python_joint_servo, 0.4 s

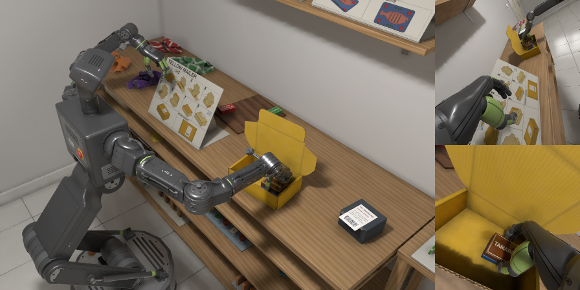R joints 69 78 -69 78 100 -54 -11, 515 -488 888, -1 14 -99, 99 15 1, 53, tips 16 11 124, 25 79 125, 7 79 126, -10 43 56, -22 42 51. L joints 93 59 -53 110 108 -81 0, 415 179 1124, 6 -11 -99, -54 83 -13, 40, tips 15 -19 124, 23 -74 125, 7 -74 125, -10 -40 66, -21 -39 60. Torso joints 348. Base. Camera -412 -1308 2022, 49 62 -61, 78 -62 0
right.servo_j([1.202, 1.353, -1.196, 1.368, 1.742, -0.946, -0.190])
right.gripper.move(0.053)
right.move_thumb(0.016, 0.011, 0.124)
right.move_index(0.025, 0.079, 0.125)
right.move_middle(0.007, 0.079, 0.126)
right.move_ring(-0.010, 0.043, 0.056)
right.move_little(-0.022, 0.042, 0.051)
left.servo_j([1.621, 1.032, -0.923, 1.925, 1.881, -1.422, 0.004])
left.gripper.move(0.040)
left.move_thumb(0.015, -0.019, 0.124)
left.move_index(0.023, -0.074, 0.125)
left.move_middle(0.007, -0.074, 0.125)
left.move_ring(-0.010, -0.040, 0.066)
left.move_little(-0.021, -0.039, 0.060)
torso.move(0.348)
base.move(0.000, 0.000, 0.000)

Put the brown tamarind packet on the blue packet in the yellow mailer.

right.servo_j([1.200, 1.354, -1.196, 1.370, 1.741, -0.944, -0.190])
right.gripper.move(0.065)
right.move_thumb(0.016, 0.007, 0.124)
right.move_index(0.024, 0.087, 0.125)
right.move_middle(0.007, 0.087, 0.125)
right.move_ring(-0.010, 0.041, 0.060)
right.move_little(-0.022, 0.040, 0.056)
left.servo_j([1.621, 1.032, -0.923, 1.926, 1.882, -1.422, 0.005])
left.move_little(-0.022, -0.039, 0.060)
